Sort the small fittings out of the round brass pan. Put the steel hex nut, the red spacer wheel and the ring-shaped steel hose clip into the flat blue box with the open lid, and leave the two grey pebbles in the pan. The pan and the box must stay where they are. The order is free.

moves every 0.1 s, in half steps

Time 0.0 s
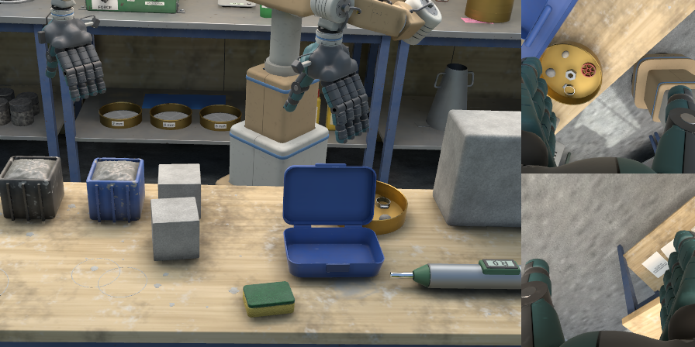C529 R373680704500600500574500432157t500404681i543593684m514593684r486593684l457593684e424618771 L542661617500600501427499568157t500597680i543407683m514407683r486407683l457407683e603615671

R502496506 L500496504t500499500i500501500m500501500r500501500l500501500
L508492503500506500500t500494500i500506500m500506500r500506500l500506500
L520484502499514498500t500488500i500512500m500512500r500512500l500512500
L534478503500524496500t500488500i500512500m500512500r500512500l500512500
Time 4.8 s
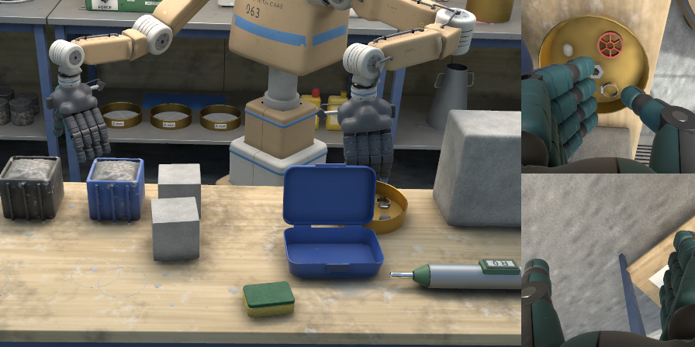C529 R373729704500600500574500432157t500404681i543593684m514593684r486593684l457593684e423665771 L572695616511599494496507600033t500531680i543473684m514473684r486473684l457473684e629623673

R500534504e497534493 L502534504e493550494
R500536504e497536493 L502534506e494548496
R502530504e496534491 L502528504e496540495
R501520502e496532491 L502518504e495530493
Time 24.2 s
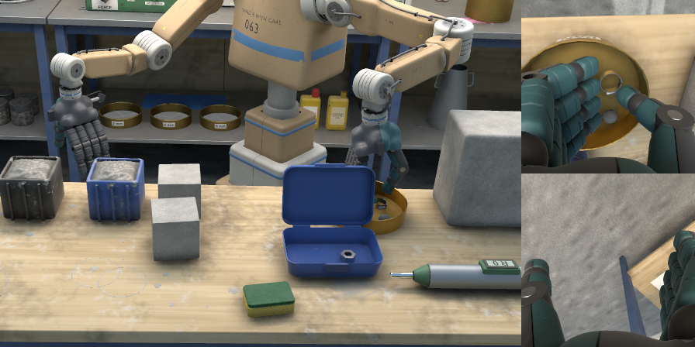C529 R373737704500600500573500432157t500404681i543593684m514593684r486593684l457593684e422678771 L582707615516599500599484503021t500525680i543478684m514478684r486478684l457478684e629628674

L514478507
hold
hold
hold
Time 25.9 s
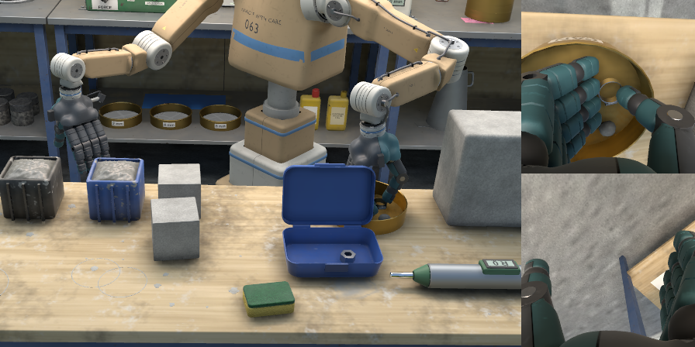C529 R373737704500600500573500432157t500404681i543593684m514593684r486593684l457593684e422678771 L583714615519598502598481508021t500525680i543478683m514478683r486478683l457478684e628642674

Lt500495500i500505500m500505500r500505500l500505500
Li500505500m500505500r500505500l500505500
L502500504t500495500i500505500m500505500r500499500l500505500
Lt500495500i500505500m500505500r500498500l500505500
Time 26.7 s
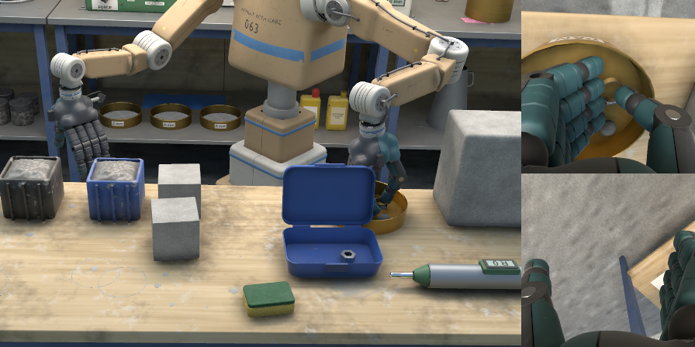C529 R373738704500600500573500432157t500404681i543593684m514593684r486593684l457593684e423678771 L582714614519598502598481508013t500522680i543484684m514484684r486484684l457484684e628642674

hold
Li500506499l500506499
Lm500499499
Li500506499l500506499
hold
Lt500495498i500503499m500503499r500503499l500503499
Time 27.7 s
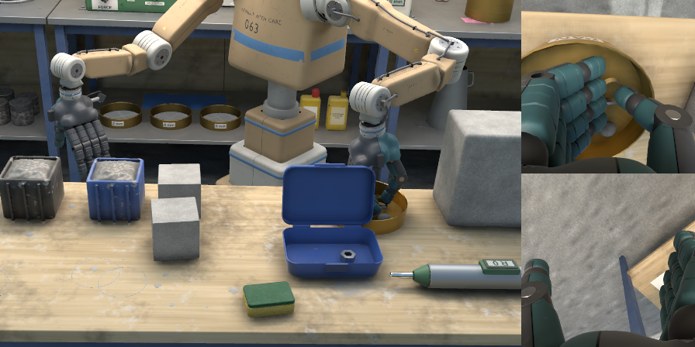C529 R373737704500600500574500432157t500404681i543593684m514593684r486593684l457593684e423678771 L583714614519598502598481508010t500522680i543487683m514487683r486487683l457487683e628642674

Lm500510496r500510496
Ll500510496
hold
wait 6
L502496506
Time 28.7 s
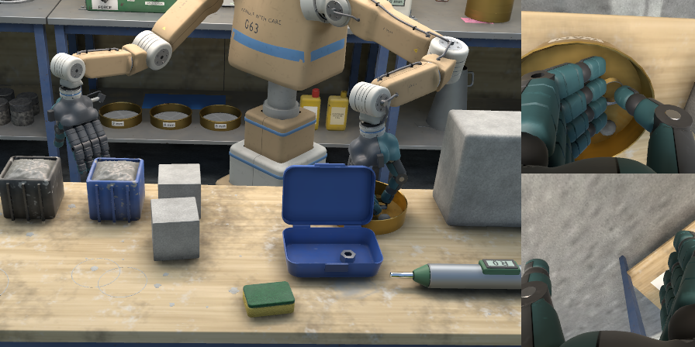C529 R373737704500600500573500432157t500404681i543593684m514593684r486593684l457593684e423678771 L583714614519598502598481508010t500522680i543487683m514487683r486487683l457487683e628642674

L502492506
L502486506
L502478504
L500472504499500498500
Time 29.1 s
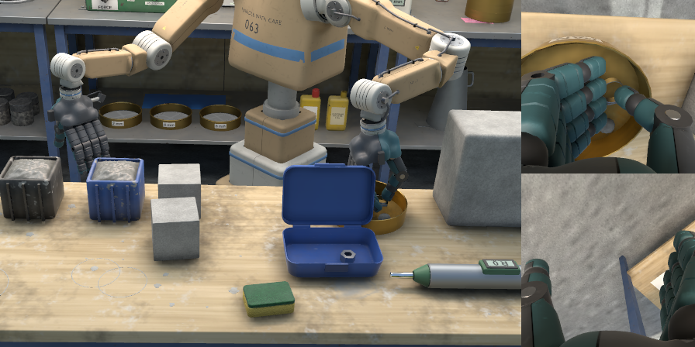C529 R373737704500600500574500432157t500404681i543593684m514593684r486593684l457593684e422678771 L583711615519598502598481508010t500522680i543487683m514487683r486487683l457487683e628639674

L499466503
L497464503
L500462504499500498500
L500468504
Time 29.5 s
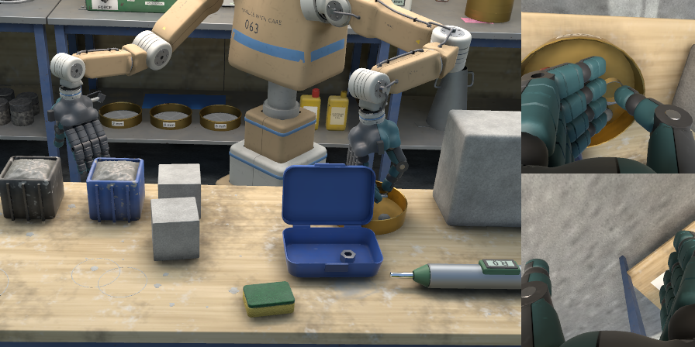C529 R373737704500600500573500432157t500404681i543593684m514593684r486593684l457593684e422678771 L582705615520598501598480508010t500522680i543487683m514487683r486487683l457487683e628634672

L500476504
L502486504
hold
hold
L502494506
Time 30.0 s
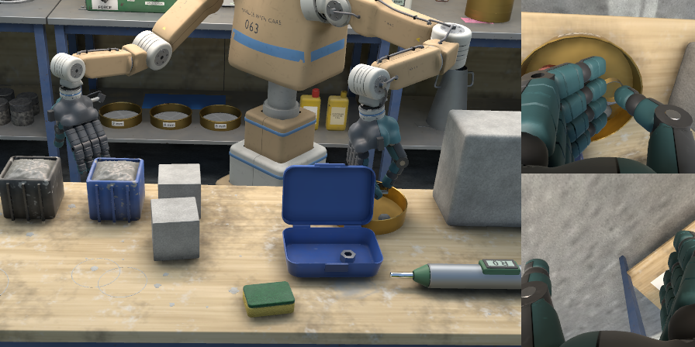C529 R373737704500600500573500432157t500404681i543593684m514593684r486593684l457593684e422678771 L582703614520598501598480508010t500522680i543487683m514487683r486487683l457487683e628632672

L502492506
L500478504500498500500
L496460506500496500500
L487438506496492502500
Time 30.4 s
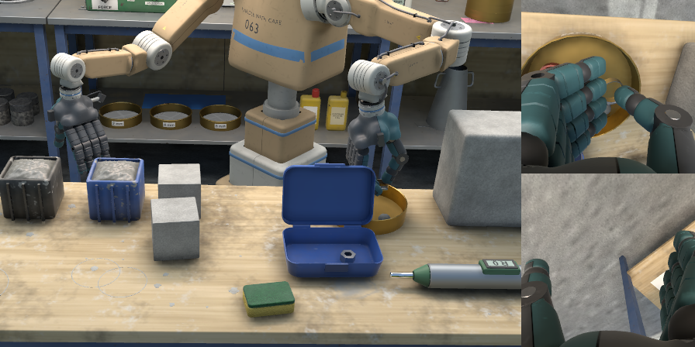C529 R373737704500600500574500432157t500404681i543593684m514593684r486593684l457593684e422678771 L581699614520598502597480510010t500522680i543487683m514487683r486487683l457487683e627629672

L481422506495484504500
L477406497492468508500
L474400485489452509500
L477404466484438513500
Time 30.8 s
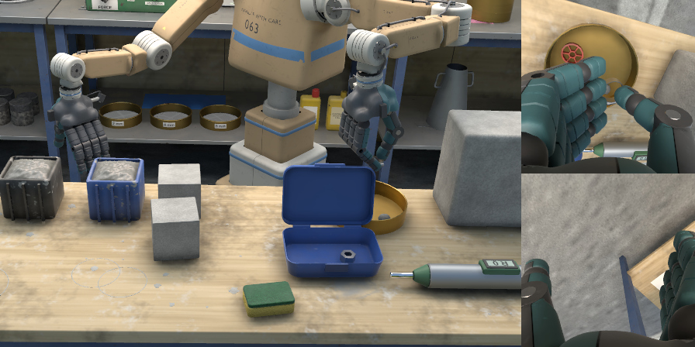C529 R373737704500600500573500432157t500404681i543593684m514593684r486593684l457593684e422678771 L576683613516599500595484528010t500522680i543487683m514487683r486487683l457487683e625617670

L481414451483426516500
L487430438483420520500
L486450432483418522500
L486464428487418521500
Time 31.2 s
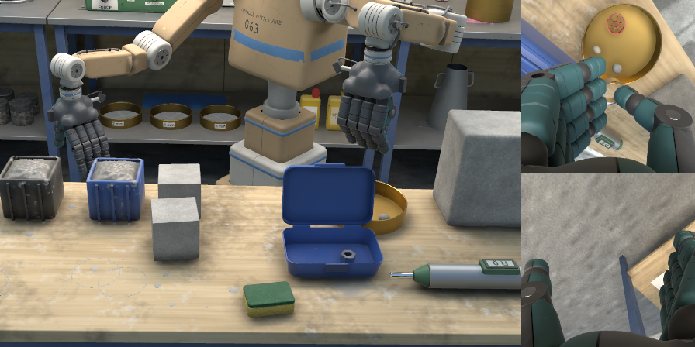C529 R373737704500600500574500432157t500404681i543593684m514593684r486593684l457593684e423678771 L570665598503600494560504580010t500522680i543487683m514487683r486487683l457487683e619621665

L481476425490418522500
L475492426492416523500
L470506426494416522500
L465522428498416520500
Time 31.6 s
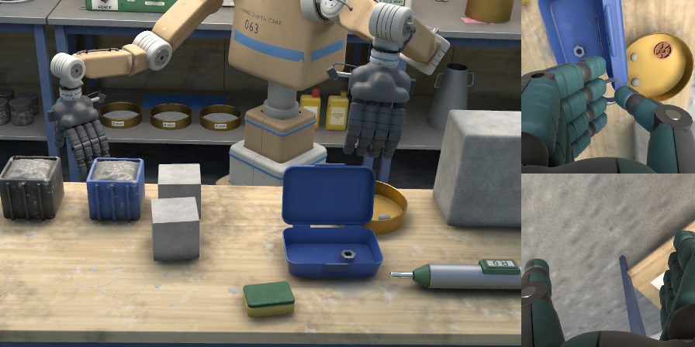C529 R373737704500600500574500432157t500404681i543593684m514593684r486593684l457593684e423678771 L565663581491599488500512599010t500522680i543487683m514487683r486487683l457487683e606631657

L457538431504416520500
L450558439506420519500
L444572446506424515500
L444582456507432512500
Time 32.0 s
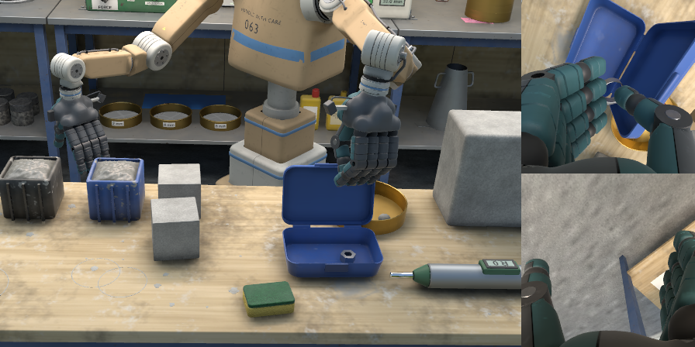C529 R373738704500600500574500432157t500404681i543593684m514593684r486593684l457593684e423679771 L554674567485598487442502582010t500522680i543487683m514487683r486487683l457487683e588638650

L445586467509440511500
L449592476508448509500
L451592482505458507500
L457588492504466505500
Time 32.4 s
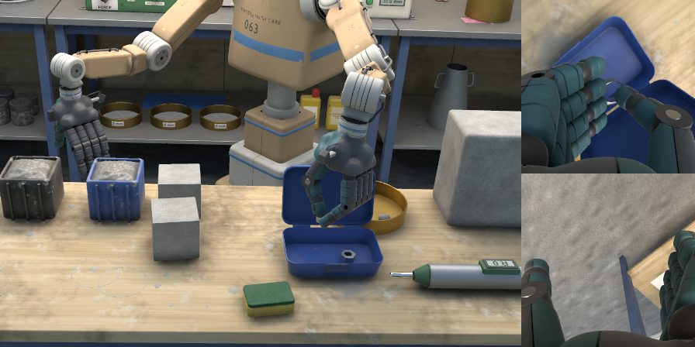C529 R373738704500600500573500432157t500404681i543593684m514593684r486593684l457593684e423679771 L543694560483598489415491553010t500522680i543487683m514487683r486487683l457487683e573642648

L465578500503474503500
L474564505501484502500
L482550508498490501500
L491534510500494500500
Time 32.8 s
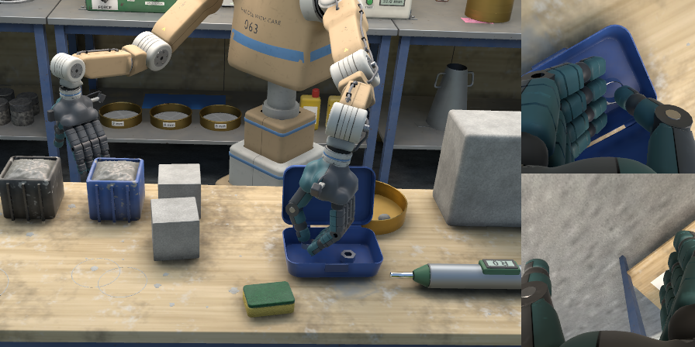C529 R373738704500600500573500432157t500404681i543593684m514593684r486593684l457593684e423679771 L537709558483598489409488540010t500522680i543487683m514487683r486487683l457487683e566645648

L496518511
L498504510498500501500
L500502511t500480491i500508497m500507497r500507497l500508497
R502496504 Lt500493497i500503499m500502499r500502499l500503499
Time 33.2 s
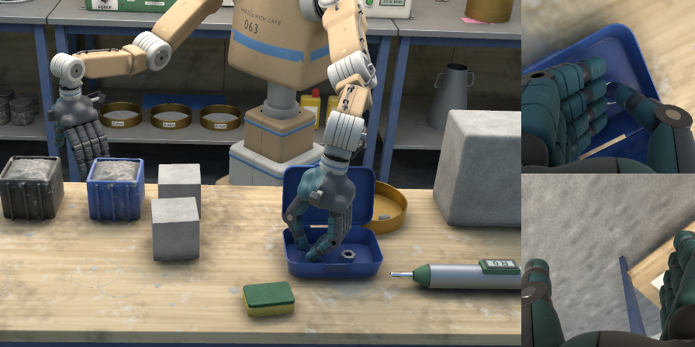C529 R373738704500600500573500432157t500404681i543593684m514593684r486593684l457593684e423679771 L537712558483598489409488539010t500522680i543487683m514487683r486487683l457487683e564646648

Lt500501500i500499500m500499500r500499500l500499500
Lt500501500i500498500m500498500r500498500l500498500
Lt500502500i500498500m500498500r500498500l500498500
Lt500503500i500497500m500497500r500497500l500497500
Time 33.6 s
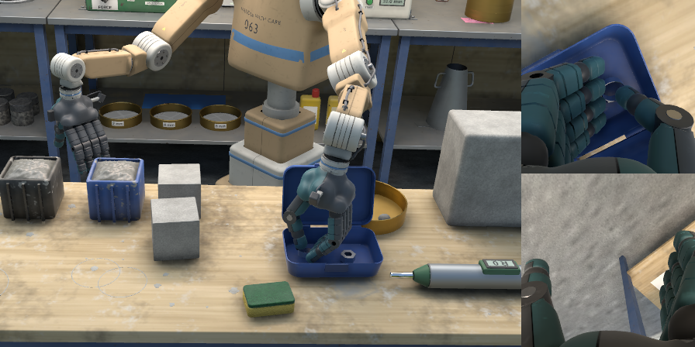C529 R373737704500600500574500432157t500404681i543593684m514593684r486593684l457593684e423679771 L536712558482598489409488539013t500524680i543485683m514485683r486485683l457485683e564646648

Lt500504500i500493500m500493500r500493500l500493500
Lt500502500i500493500m500493500r500493500l500493500
hold
Li500497500m500497500r500497500l500497500
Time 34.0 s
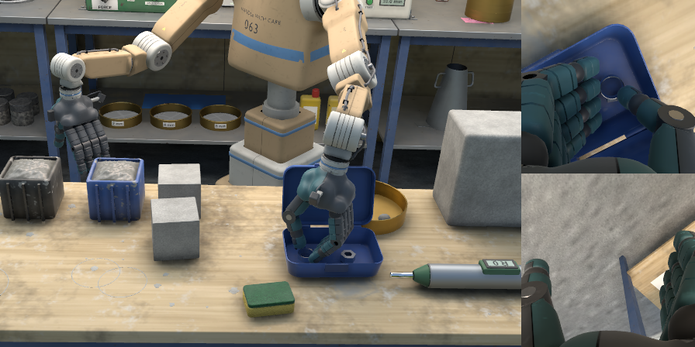C529 R373737704500600500574500432157t500404681i543593684m514593684r486593684l457593684e423679771 L536712558482598489409488539023t500527680i543478683m514478683r486478683l457478683e564646648

hold
hold
L503480512
L506460513500502500500t500503500i500497500m500497500r500497500l500497500
L510440513497504499500
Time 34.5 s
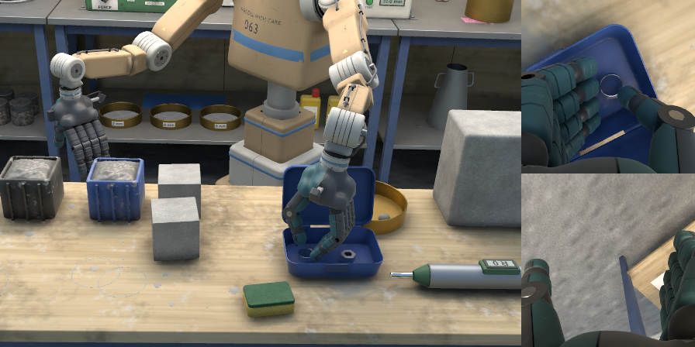C529 R373738704500600500574500432157t500404681i543593684m514593684r486593684l457593684e423679771 L537709558482598489409488540025t500527680i543476683m514476683r486476683l457476683e566646648

L516426517497508499500
L527412521497512497500
L531402526497516497500
L534400533497520497500
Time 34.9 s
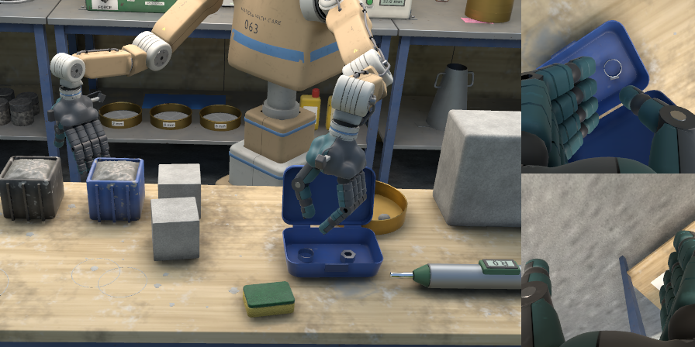C529 R373737704500600500573500432157t500404681i543593684m514593684r486593684l457593684e423679771 L541691561484598487413492548029t500529680i543474683m514474683r486474683l457474683e575644649

L534402538495524498500
L536408548494528496500
L535412557495530493500
L534424570497534493500
